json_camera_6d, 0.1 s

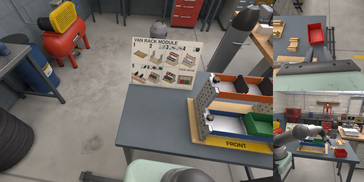R 719 219 490, 65 49 58, -2 78 -63, 34. Base. Camera 682, 0 -63 -78
{"arm": {"position": [0.719, 0.219, 0.490], "rotation": [0.760, -0.395, -0.516, -0.023, 0.777, -0.629], "gripper": 0.034}, "base": [0.000, 0.000, 0.000]}

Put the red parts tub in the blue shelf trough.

{"arm": {"position": [0.766, 0.240, 0.487], "rotation": [0.760, -0.412, -0.503, 0.013, 0.783, -0.622], "gripper": 0.034}, "base": [0.000, 0.000, 0.000]}
